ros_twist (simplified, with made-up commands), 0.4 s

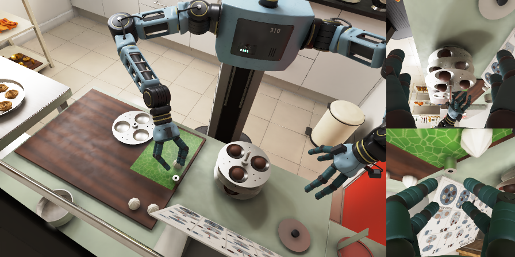R 538 -244 85, 61 36 -71, -50 86 0, 32, tips 18 -24 131, 19 24 131, -19 24 131, -19 -24 131. L 566 170 190, -10 -37 -93, 97 -26 0, 112, tips 19 66 131, 19 -66 131, -19 -66 131, -19 66 131. Base. Camera 973 -187 776, -65 -1 -76, -12 99 9

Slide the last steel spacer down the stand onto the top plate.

right_twist: {linear: {x: 0.046, y: 0.030, z: -0.062}, angular: {x: 0.00, y: 0.00, z: 0.00}}
right_gripper: {position: 0.032}
right_thumb: {thumb_x: 0.000, thumb_y: 0.000, thumb_z: 0.000}
right_index: {index_x: 0.000, index_y: 0.000, index_z: 0.000}
right_middle: {middle_x: 0.000, middle_y: 0.000, middle_z: 0.000}
right_ring: {ring_x: 0.000, ring_y: 0.000, ring_z: 0.000}
left_twist: {linear: {x: 0.000, y: 0.000, z: 0.000}, angular: {x: 0.00, y: 0.00, z: 0.00}}
left_gripper: {position: 0.112}
left_thumb: {thumb_x: 0.000, thumb_y: 0.000, thumb_z: 0.000}
left_index: {index_x: 0.000, index_y: 0.000, index_z: 0.000}
left_middle: {middle_x: 0.000, middle_y: 0.000, middle_z: 0.000}
left_ring: {ring_x: 0.000, ring_y: 0.000, ring_z: 0.000}
cmd_vel: {linear: {x: 0.000, y: 0.000}, angular: {z: 0.000}}
